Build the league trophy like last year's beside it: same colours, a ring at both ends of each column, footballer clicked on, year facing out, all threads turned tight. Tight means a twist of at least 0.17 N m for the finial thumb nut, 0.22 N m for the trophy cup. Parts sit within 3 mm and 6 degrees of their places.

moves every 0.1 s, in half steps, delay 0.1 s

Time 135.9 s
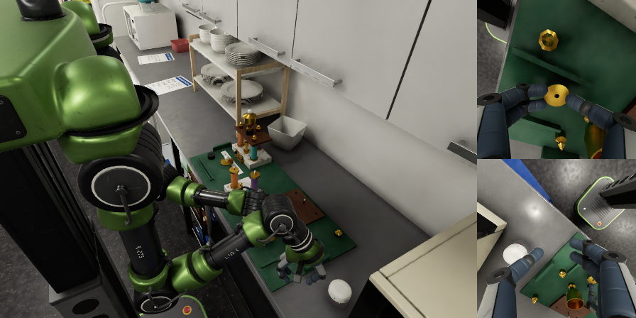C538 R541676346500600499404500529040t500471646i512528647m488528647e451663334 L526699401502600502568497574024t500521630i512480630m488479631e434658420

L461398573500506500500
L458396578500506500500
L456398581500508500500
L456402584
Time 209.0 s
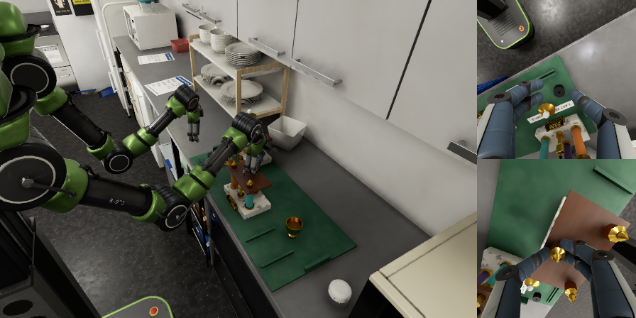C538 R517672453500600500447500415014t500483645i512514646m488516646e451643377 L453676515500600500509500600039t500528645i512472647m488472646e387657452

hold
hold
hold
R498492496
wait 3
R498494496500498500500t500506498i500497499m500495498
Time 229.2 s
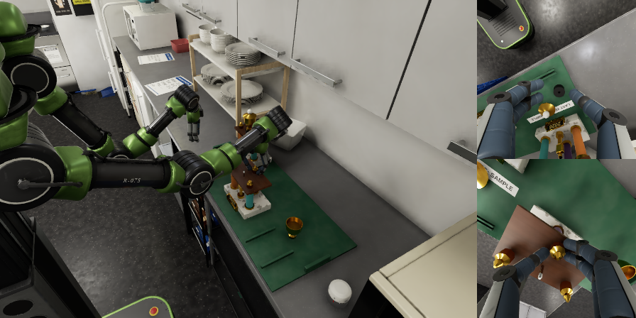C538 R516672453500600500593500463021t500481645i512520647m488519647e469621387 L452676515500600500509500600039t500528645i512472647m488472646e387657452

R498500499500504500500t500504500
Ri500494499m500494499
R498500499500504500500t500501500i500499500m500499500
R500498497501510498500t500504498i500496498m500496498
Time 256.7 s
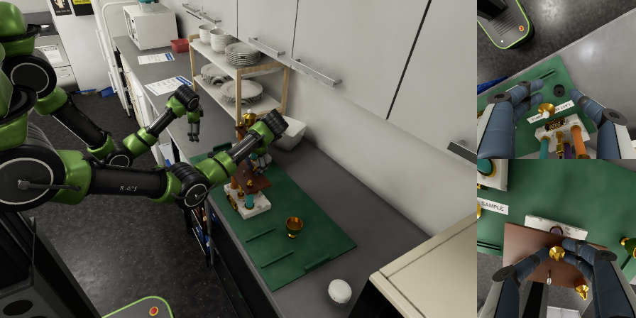C538 R516672453501600500586499449020t500481644i512517646m488517646e468624386 L452676515500600500509500600039t500528645i512472647m488472646e387657452

hold
hold
hold
hold
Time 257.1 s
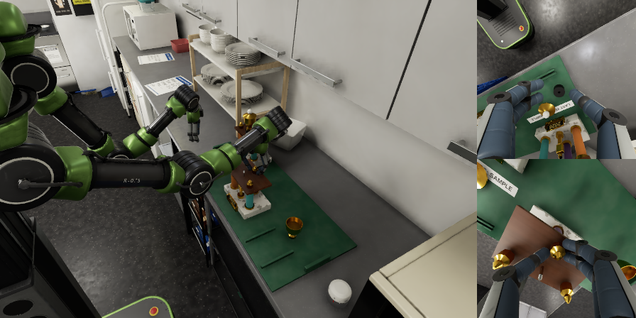C538 R516672453500600500593500463020t500481644i512518647m488518646e469622387 L452676515500600500509500600039t500528645i512472647m488472646e387657452

R498498499500502500500t500502501m500495500
R500498497500504500500
Rt500502501m500498500
R498498496500512500500t500501500i500498500m500498499
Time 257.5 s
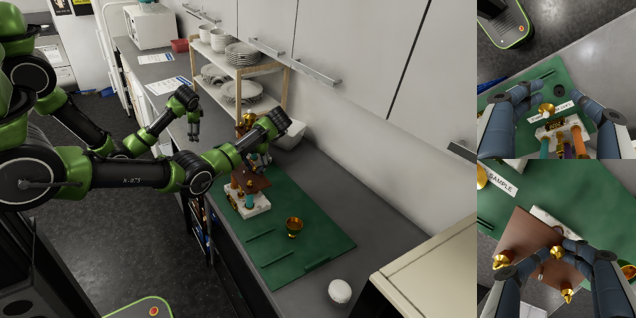C538 R516672453500600500592500462018t500482645i512518647m488516647e469621387 L452676515500600500509500600039t500528645i512472647m488472646e387657452

R498500499501550498500t500505497i500494498m500495497
R500500497501594498500t500510495i500491497m500491496
R500500497501630498500t500506497i500495498m500494498
R500498497502644501500t500506498
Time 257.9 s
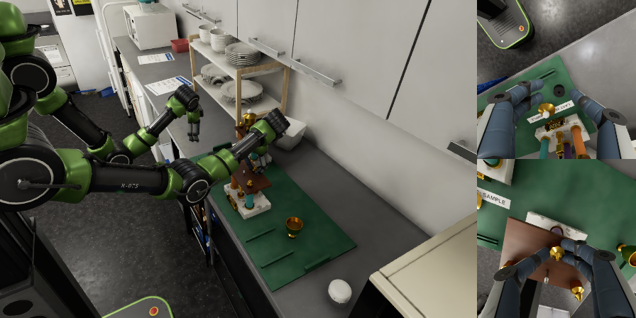C538 R516672453501600499568499427015t500483644i512515646m488515646e464630383 L452676515500600500509500600039t500528645i512472647m488472646e387657452

R500498497502648501500i500497499
R500498497503650500500t500508497i500496499m500494498
R500498497503650500500t500509497i500495499
R500496497504642498500t500510497m500493498
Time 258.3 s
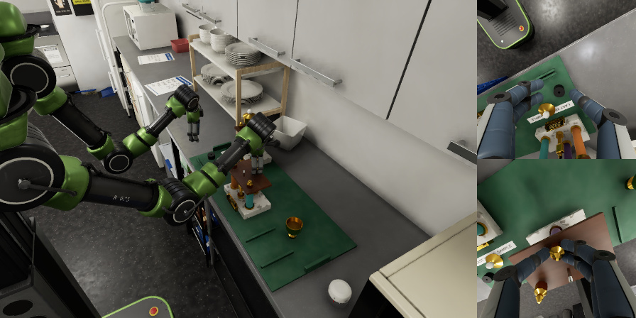C538 R517672453500600499489499401015t500482644i512515646m488515646e455640377 L452676515500600500509500600039t500528645i512472647m488472646e387657452

R500496497504602498500
Ri500495498
Rt500506498i500497499m500495498
Rt500507498i500496499m500493498
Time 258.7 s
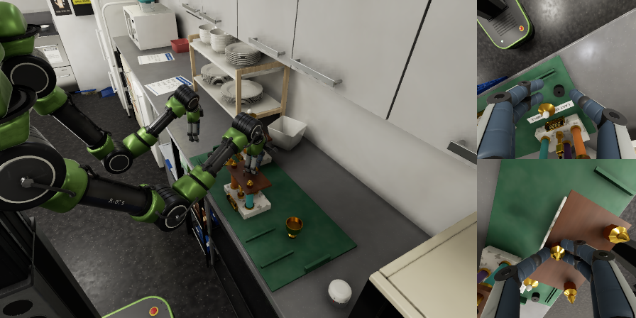C538 R517672453500600500448500415015t500483644i512515646m488515646e451643377 L452676515500600500509500600039t500528645i512472647m488472646e387657452

Rt500509497i500495498
Rt500510496i500494498m500491497
Rt500505498i500497499m500496498
R498498496500498500500t500499500i500500501m500500499
R498498496500472500500t500498500i500502500m500502500
R497498498499426502500
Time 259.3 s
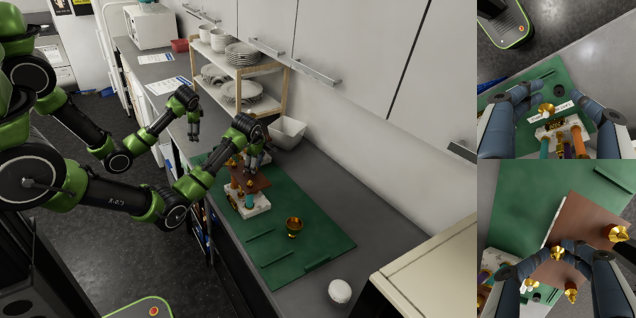C538 R517672453500600500455500411018t500481645i512516647m488517646e451643377 L452676515500600500509500600039t500528645i512472647m488472646e387657452

R497498498499384502500
R498498499500360500500
R497498498502352501500
R498498499502350501500
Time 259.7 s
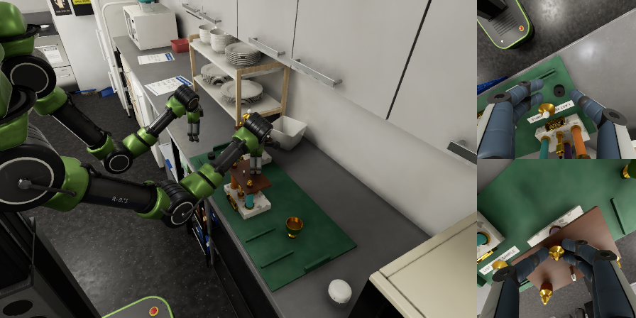C538 R516673453500600498520498402020t500480645i512517646m488517646e458638378 L453676515500600500509500600039t500528645i512472647m488472646e387657452

R497496498502350501500
R497496498502350501500
R495496497503376502500
R495496497502422504500
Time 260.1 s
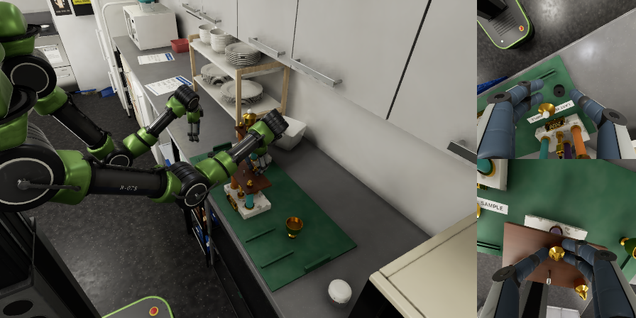C538 R516673453501600500586499449020t500480645i512517646m488517646e467625385 L452676515500600500509500600039t500528645i512472647m488472646e387657452

hold
hold
Rt500501500
hold
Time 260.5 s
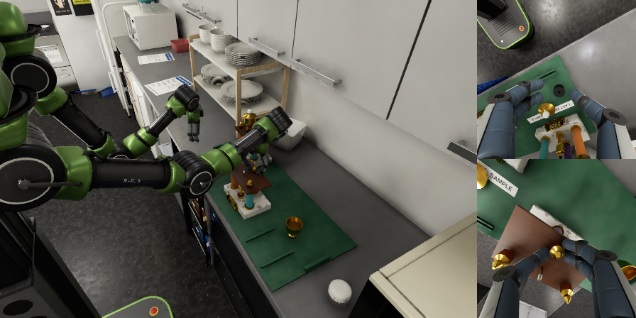C538 R516672453500600500593500463019t500481645i512517646m488517646e469621387 L452676515500600500509500600039t500528645i512472647m488472646e387657452

Rt500502501i500501500m500496500
Rt500503501
Rm500495500
Rt500503498i500496499m500497498
Rt500512495i500490497m500490496
Rt500520490i500483494m500484493
hold
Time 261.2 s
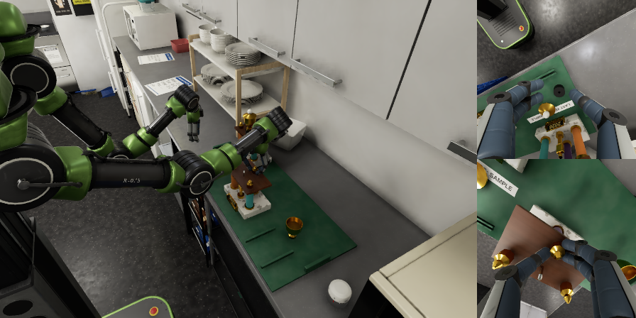C538 R516672453500600500593500463014t500484644i512516646m488514646e469621387 L452676515500600500509500600039t500528645i512472647m488472646e387657452

Rt500517492i500487495m500486494
Rm500486495
Ri500487495
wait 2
R498496499501526498500
R498496499501554498500
R498496499501576498500t500518492i500486495m500485494
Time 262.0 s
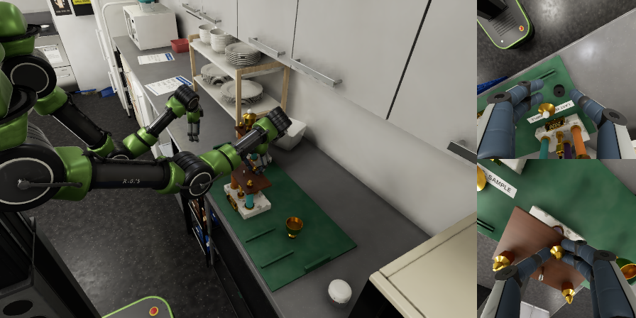C538 R516672453500600500588500452014t500484644i512516646m488515646e467624386 L452676515500600500509500600039t500528645i512472647m488472646e387657452

R500496497500582500500t500520491i500484494m500483493
R501496498502584501500t500523489i500482493m500480491
R500496497502580501500t500524488i500482492
R500496497503558500500
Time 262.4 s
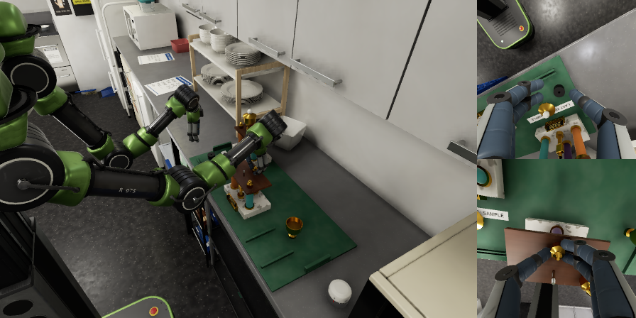C538 R516672453500600500556500417013t500484644i512515646m488514646e463632381 L452676515500600500509500600039t500528645i512472647m488472646e387657452

hold
R500496497500512500500
R500496497500504500500
hold
